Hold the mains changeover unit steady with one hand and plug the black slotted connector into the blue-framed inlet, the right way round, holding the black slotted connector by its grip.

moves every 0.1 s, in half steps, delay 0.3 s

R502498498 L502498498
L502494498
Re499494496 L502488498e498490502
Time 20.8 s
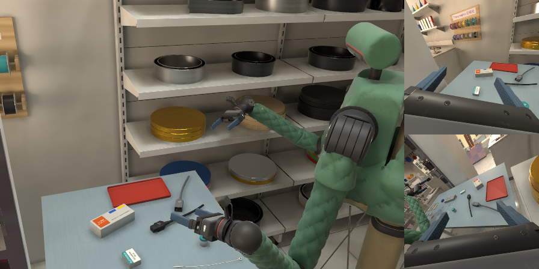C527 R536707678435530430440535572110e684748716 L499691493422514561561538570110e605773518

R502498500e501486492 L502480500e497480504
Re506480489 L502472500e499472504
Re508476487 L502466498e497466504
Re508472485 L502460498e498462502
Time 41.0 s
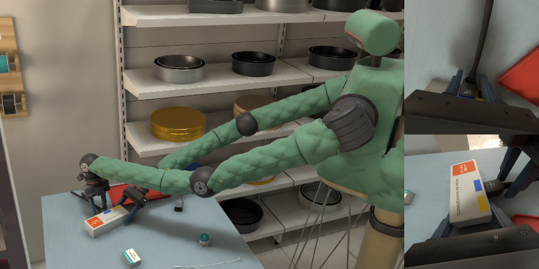C527 R430771584443563447432500573076e570693666 L407771593514598484573500569041e520705559

L504496499500500500496
hold
L506496499500500500500
R504492503
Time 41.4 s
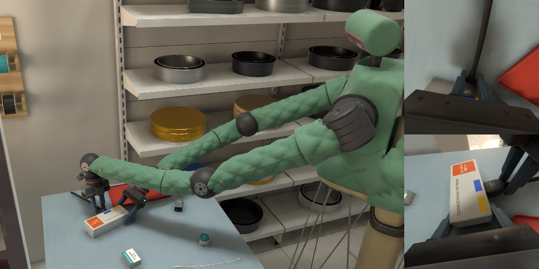C527 R430771584443562447432501573076e570693665 L407771593514598484573501568026e520705559

R501492508500504500500 L509496495500496498500
R496490512502508502500 L511498492502492498500
R493490519502510502500 L514500488501490496500
R488490524502514502500 L517502482497488495500
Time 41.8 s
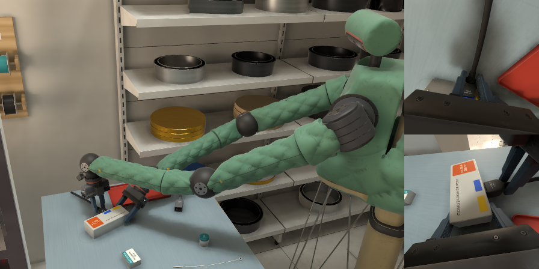C527 R430771584443562446432501573076e570693665 L407771593514598485573501569025e520705559

R485490528501516504500 L521502479495488495500
R484492528 L524504477495490495500
R481492529501516504500 L521504479495494493500
hold
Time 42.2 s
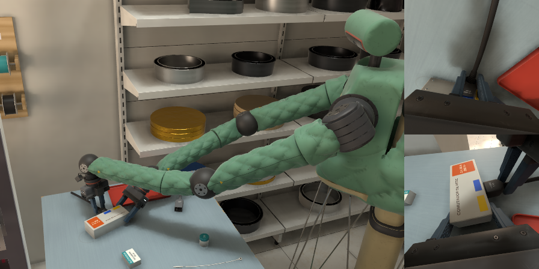C527 R430770584443563447432501574076e570692667 L408770592515598487567499574026e521706558

hold
hold
L521504485495496493500
R480494527503516505500
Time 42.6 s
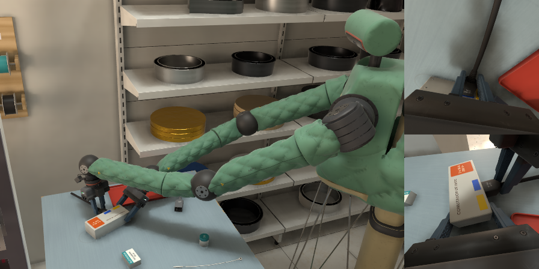C527 R430770585443562447433502574077e570693667 L408771592515598488566499575027e521707558

R480494527503518505500 L521504485495496493500
R478494527 L521504485493496491500
hold
L521504485495496493500
R478496527 L523504485495496493500
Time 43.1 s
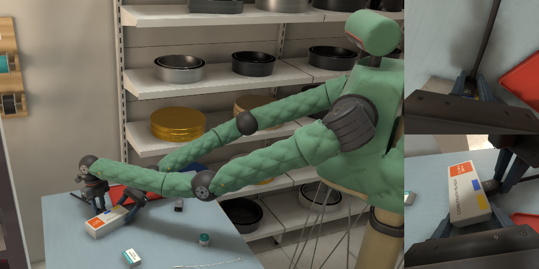C527 R430770585443562447433502574078e570692668 L408771591515598488565499576027e521707557

L522504487495496491505
hold
hold
R492494513502508502500 L511500494496500497500
